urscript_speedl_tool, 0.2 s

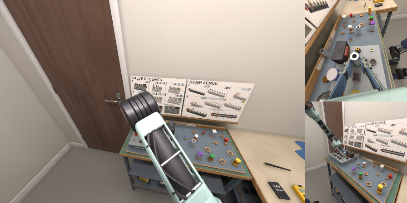R 74 613 491, 71 70 6, 8 0 -100, 26. Base. Camera 713, 0 55 84, 100 0 0

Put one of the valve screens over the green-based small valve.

speedl(in_tool([-0.005, 0.000, 0.001, 0.00, 0.02, 0.01]), a=5)
rq_move(179)
set_base([0.000, 0.000, 0.00])
